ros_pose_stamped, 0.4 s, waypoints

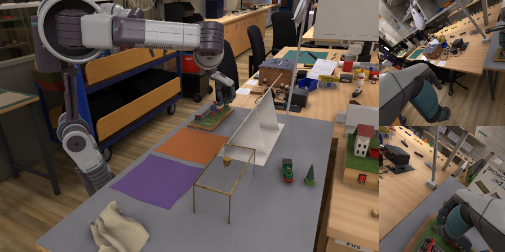R 729 -60 924, 0 0 -100, 71 -71 0, 12, tips 21 41 153, 34 72 155, 9 75 154. L 522 403 1128, 0 0 -100, -100 0 0, 35, tips 21 -20 153, 21 -96 155, 9 -54 93. Base. Camera -97 -1350 1506, 38 82 -44, 90 -44 -3
right_pose: {position: {x: 0.7287, y: -0.0596, z: 0.9240}, orientation: {x: -0.924, y: -0.382, z: -0.001, w: 0.000}}
right_gripper: {position: 0.0125}
right_thumb: {thumb_x: 0.0210, thumb_y: 0.0405, thumb_z: 0.1531}
right_index: {index_x: 0.0336, index_y: 0.0720, index_z: 0.1549}
right_middle: {middle_x: 0.0089, middle_y: 0.0748, middle_z: 0.1542}
left_pose: {position: {x: 0.5222, y: 0.4031, z: 1.1276}, orientation: {x: -0.708, y: 0.707, z: 0.002, w: 0.001}}
left_gripper: {position: 0.0351}
left_thumb: {thumb_x: 0.0213, thumb_y: -0.0198, thumb_z: 0.1528}
left_index: {index_x: 0.0215, index_y: -0.0962, index_z: 0.1546}
left_middle: {middle_x: 0.0088, middle_y: -0.0544, middle_z: 0.0927}
base: {forward: 0.0000, left: 0.0000, turn_left: 0.000}

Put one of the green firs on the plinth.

right_pose: {position: {x: 0.7291, y: -0.0593, z: 0.9217}, orientation: {x: -0.926, y: -0.377, z: -0.001, w: 0.000}}
right_gripper: {position: 0.0000}
right_thumb: {thumb_x: 0.0222, thumb_y: 0.0463, thumb_z: 0.1516}
right_index: {index_x: 0.0325, index_y: 0.0675, index_z: 0.1529}
right_middle: {middle_x: 0.0088, middle_y: 0.0728, middle_z: 0.1534}
left_pose: {position: {x: 0.5220, y: 0.4031, z: 1.1278}, orientation: {x: -0.708, y: 0.707, z: 0.002, w: 0.001}}
left_thumb: {thumb_x: 0.0212, thumb_y: -0.0198, thumb_z: 0.1528}
left_index: {index_x: 0.0218, index_y: -0.0962, index_z: 0.1546}
left_middle: {middle_x: 0.0088, middle_y: -0.0546, middle_z: 0.0919}
base: {forward: -0.0001, left: -0.0001, turn_left: 0.000}
